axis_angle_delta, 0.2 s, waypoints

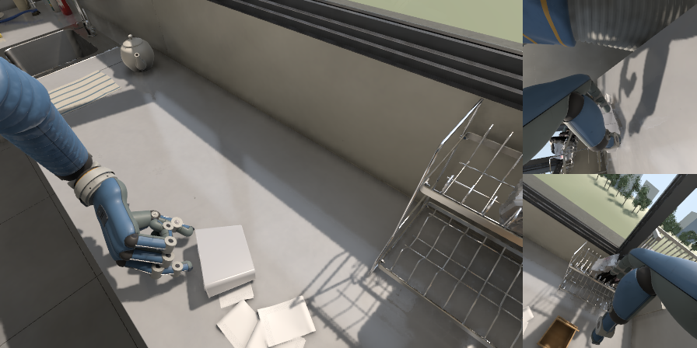R 727 -134 1346, 0 0 -100, 100 0 0, 154, tips 26 -17 196, 37 167 199, 7 168 200, -22 168 194. L 573 402 894, 64 -50 -59, 57 82 -7, 44, tips 26 -27 198, 26 -123 200, 10 -70 119, -18 -64 106. Camera 503 -9 1523, 42 52 -74, 73 -68 -7

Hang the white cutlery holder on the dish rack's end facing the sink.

right position: 0.0 0.0 0.0; rotation: 0.67 -0.74 -0.10 0.1
left position: 1.8 -0.8 -0.5; gripper: 4.3; thumb: 0.0 0.0 0.0; index: 0.0 0.0 0.0; middle: 0.0 0.0 0.0; ring: 0.0 0.0 0.0
